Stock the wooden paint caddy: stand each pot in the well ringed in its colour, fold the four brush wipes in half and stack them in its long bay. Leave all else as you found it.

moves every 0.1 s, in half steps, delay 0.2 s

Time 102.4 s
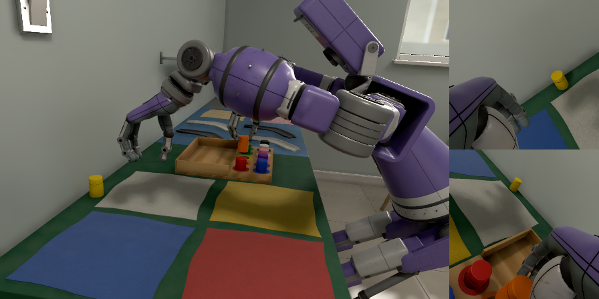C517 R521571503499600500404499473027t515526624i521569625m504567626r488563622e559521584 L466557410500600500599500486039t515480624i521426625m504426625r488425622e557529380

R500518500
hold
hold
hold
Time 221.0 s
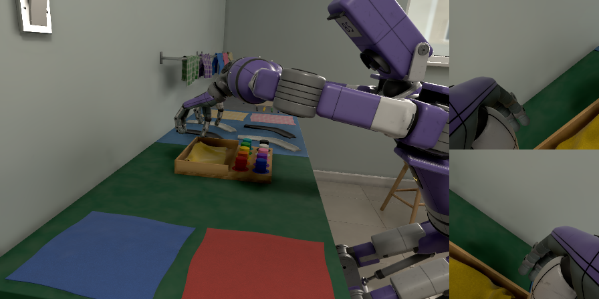C517 R491568546495600501401495515046t515516624i521577626m504577625r487577622e584534574 L481566498489599503596512476045t515484624i521424626m504423625r487423622e542523422

B500508500
B500513500
B500517499
B500522499
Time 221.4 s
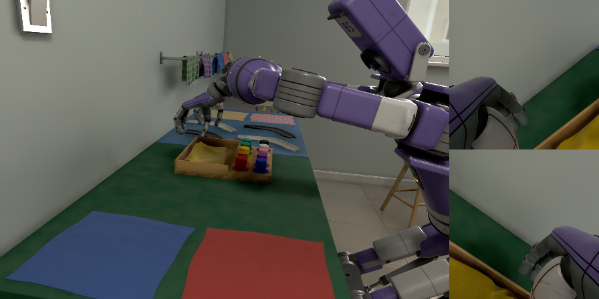C517 R490568544495600501401495515046t515516624i521577626m504577625r487577622e584534573 L480566496489599503596512476045t515484624i521424626m504423625r487423622e542523421

B500525500
B500529500
B500531499
B501534499
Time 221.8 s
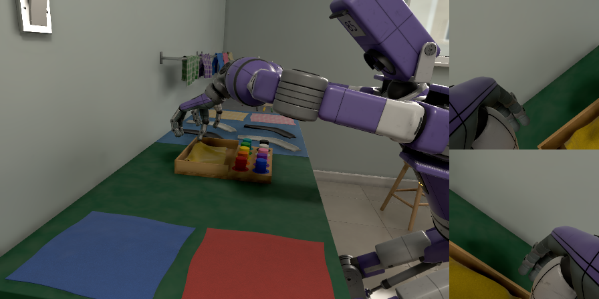C517 R489568535495600501401495515046t515516624i521577626m504577625r487577622e583534565 L479566487489599503596512476045t515484624i521424626m504423625r487423622e541523412

B501536499
B500538500
B500539499
L502500500 B500540499
